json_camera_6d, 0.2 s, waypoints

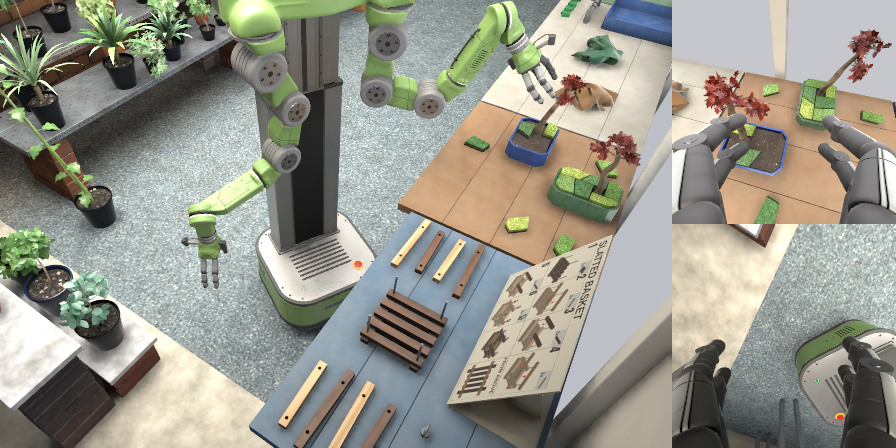R -411 146 1636, -3 68 73, 4 -73 68, 126, tips 18 -74 147, 18 74 147, -18 74 147, -18 -74 147. L 621 -401 1410, 66 65 36, -34 69 -64, 84, tips 18 50 147, 18 -50 146, -18 -50 146, -18 50 146. Base. Camera 1854, 2 -68 -73
{"right": {"position": [-0.411, 0.146, 1.636], "rotation": [-0.999, -0.050, 0.012, 0.044, -0.732, 0.680], "gripper": 0.126, "thumb": [0.018, -0.074, 0.147], "index": [0.018, 0.074, 0.147], "middle": [-0.018, 0.074, 0.147], "ring": [-0.018, -0.074, 0.147]}, "left": {"position": [0.621, -0.401, 1.410], "rotation": [0.668, -0.301, -0.680, -0.336, 0.693, -0.638], "gripper": 0.084, "thumb": [0.018, 0.050, 0.147], "index": [0.018, -0.050, 0.146], "middle": [-0.018, -0.050, 0.146], "ring": [-0.018, 0.050, 0.146]}, "base": [0.000, 0.000, 0.000]}

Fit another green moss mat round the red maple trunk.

{"right": {"position": [-0.411, 0.145, 1.636], "rotation": [-0.999, -0.042, 0.001, 0.032, -0.732, 0.681], "gripper": 0.126, "thumb": [0.018, -0.074, 0.147], "index": [0.018, 0.074, 0.147], "middle": [-0.018, 0.074, 0.147], "ring": [-0.018, -0.074, 0.147]}, "left": {"position": [0.678, -0.344, 1.369], "rotation": [0.646, -0.488, -0.586, -0.056, 0.736, -0.675], "gripper": 0.085, "thumb": [0.018, 0.050, 0.147], "index": [0.018, -0.050, 0.146], "middle": [-0.018, -0.050, 0.146], "ring": [-0.018, 0.051, 0.146]}, "base": [0.000, 0.000, 0.000]}
